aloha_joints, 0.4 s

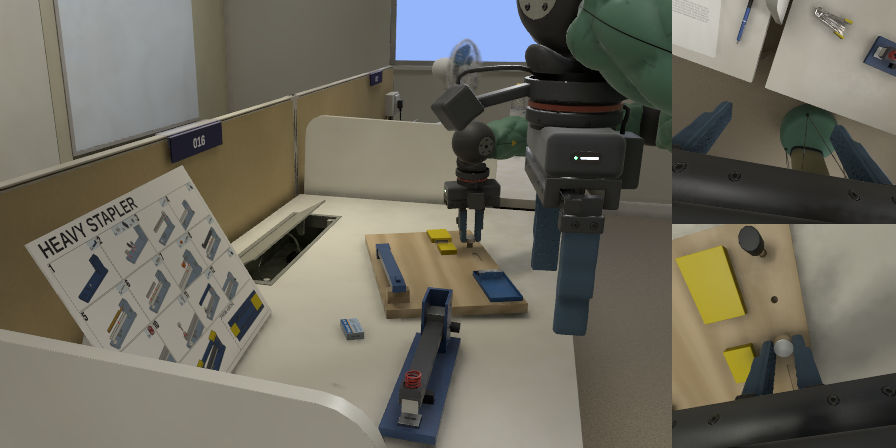R joints 103 82 -103 118 -92 92 -66, 609 -527 52, -3 -8 -100, -98 -21 4, 21. L joints 110 69 -81 120 -70 109 -125, 588 370 310, 0 0 -100, 0 -100 0, 110. Torso joints 459. Camera 678 847 500, 16 -94 -30, -99 -16 0
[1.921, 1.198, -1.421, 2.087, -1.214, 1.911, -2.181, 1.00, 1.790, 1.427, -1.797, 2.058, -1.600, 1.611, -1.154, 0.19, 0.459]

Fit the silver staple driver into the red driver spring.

[1.921, 1.198, -1.422, 2.087, -1.214, 1.911, -2.181, 1.00, 1.793, 1.427, -1.792, 2.058, -1.595, 1.619, -1.154, 0.00, 0.459]
